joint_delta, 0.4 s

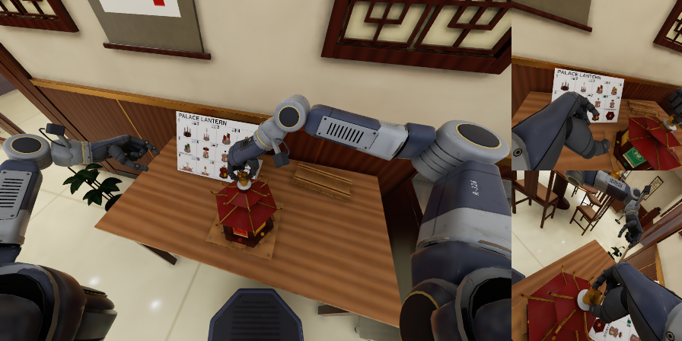R joints 26 91 -87 92 107 -59 -28, 435 41 318, 1 1 -100, 0 100 1, 13, tips 9 27 125, 20 67 125, 6 45 69, -10 41 62, -22 40 56. L joints 79 64 -67 77 114 -77 -1, 489 334 332, -11 -78 -61, -99 14 0, 33, tips 15 -14 124, 15 -80 125, 6 -43 74, -10 -40 66, -21 -39 59. Torso joints 643. Base. Camera 111 2 739, 64 0 -77, 1 -100 0

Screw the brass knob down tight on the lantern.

R500501500502499500502506t506495500i495505500m500500500r500500500l501500499 L501500500500500500500501t500500500i500501500m500500499l500500500 B500500500
